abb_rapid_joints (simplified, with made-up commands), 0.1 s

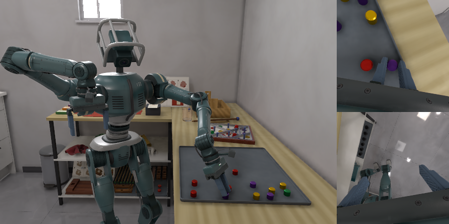R joints -21 128 34 112 -54 83 -141, 382 -291 291, 0 0 -100, 0 -100 0, 110. L joints 86 12 -111 55 -111 58 74, 678 127 36, 48 15 -87, 30 -95 0, 24. Torso joints 440. Base. Camera 1216 -552 583, -78 57 -26, 59 81 1
T_ROB_R: MoveAbsJ [-21.2,128.5,33.7,112.4,-54.4,82.8,-141.5], v10, fine, tool0;
T_ROB_R: g_MoveTo 110.0;
T_ROB_L: MoveAbsJ [86.1,11.6,-111.0,55.0,-111.0,57.8,73.6], v10, fine, tool0;
T_ROB_L: g_MoveTo 24.3;
Set_torso [440.2];
Set_base [0.0,0.0,0.0];

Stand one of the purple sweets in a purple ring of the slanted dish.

T_ROB_R: MoveAbsJ [-21.1,128.5,33.8,112.4,-54.3,82.9,-141.5], v10, fine, tool0;
T_ROB_L: MoveAbsJ [87.2,11.9,-111.4,55.8,-110.2,58.1,73.6], v50, fine, tool0;
T_ROB_L: g_MoveTo 23.7;
Set_torso [439.2];
Set_base [0.0,-0.1,0.0];
